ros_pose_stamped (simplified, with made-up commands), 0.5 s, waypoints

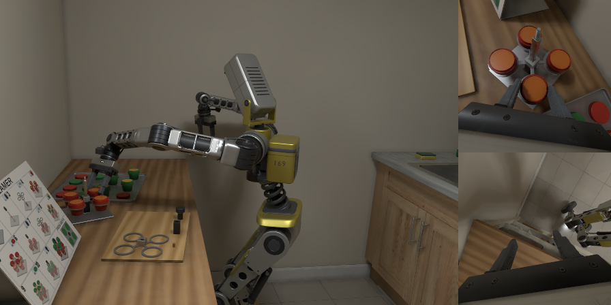R 377 -354 180, -9 -15 -98, -90 44 2, 72. L 611 303 79, 12 58 -81, 98 -20 0, 54. Base. Camera -250 1559 607, 25 -94 -24, -96 -27 4
right_pose: {position: {x: 0.3773, y: -0.3536, z: 0.1805}, orientation: {x: 0.529, y: -0.844, z: 0.039, w: 0.078}}
right_gripper: {position: 0.0719}
left_pose: {position: {x: 0.6115, y: 0.3031, z: 0.0788}, orientation: {x: -0.737, y: -0.601, z: -0.239, w: 0.196}}
left_gripper: {position: 0.0538}
base: {forward: 0.0000, left: 0.0000, turn_left: 0.000}

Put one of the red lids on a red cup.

right_pose: {position: {x: 0.3771, y: -0.3540, z: 0.1804}, orientation: {x: 0.529, y: -0.844, z: 0.039, w: 0.078}}
left_pose: {position: {x: 0.6111, y: 0.3030, z: 0.0795}, orientation: {x: -0.737, y: -0.601, z: -0.239, w: 0.196}}
left_gripper: {position: 0.0718}
